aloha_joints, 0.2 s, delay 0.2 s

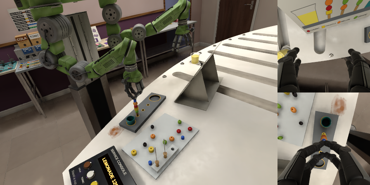R joints -20 -32 81 69 105 164 -66, 409 -80 147, 0 -1 -100, -98 -19 0, 0, tips 19 -4 146, 18 7 147, -18 8 147, -18 -4 146. L joints 34 -5 94 29 75 -165 115, 448 442 240, 0 0 -100, -28 -96 0, 126, tips 18 74 147, 18 -74 147, -18 -74 147, -18 74 147. Torso joints 828. Base. Camera 881 -604 595, -55 65 -52, 80 58 -14
[0.587, -0.089, 1.644, 0.511, 1.310, -2.876, 2.011, 1.00, 0.018, 0.074, 0.147, 0.018, -0.074, 0.147, -0.018, -0.074, 0.147, -0.018, 0.074, 0.147, -0.348, -0.559, 1.407, 1.213, 1.836, 2.863, -1.149, 0.00, 0.019, -0.004, 0.146, 0.018, 0.007, 0.147, -0.018, 0.008, 0.147, -0.018, -0.004, 0.146, 0.828, 0.000, 0.000, 0.000]

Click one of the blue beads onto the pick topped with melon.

[0.588, -0.091, 1.646, 0.513, 1.310, -2.876, 2.010, 1.00, 0.018, 0.074, 0.147, 0.018, -0.074, 0.147, -0.018, -0.074, 0.147, -0.018, 0.074, 0.147, -0.346, -0.574, 1.443, 1.195, 1.830, 2.879, -1.161, 0.00, 0.019, 0.004, 0.143, 0.018, -0.007, 0.141, -0.018, -0.004, 0.141, -0.018, 0.007, 0.141, 0.828, 0.000, 0.000, 0.000]
